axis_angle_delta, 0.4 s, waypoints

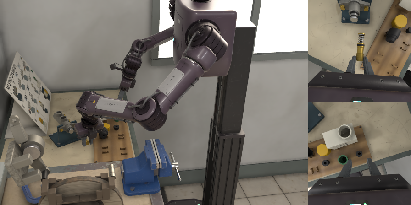R 347 -326 904, 32 -6 -94, -19 -98 -1, 45. L 505 28 889, 13 -30 -94, -91 -42 1, 21. Base. Camera 422 1439 1880, -12 -86 -49, -99 13 2

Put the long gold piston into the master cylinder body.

right position: 0.0 0.0 0.0
left position: 3.0 -1.6 0.1; rotation: -0.10 -0.16 0.98 2.6; gripper: 0.0
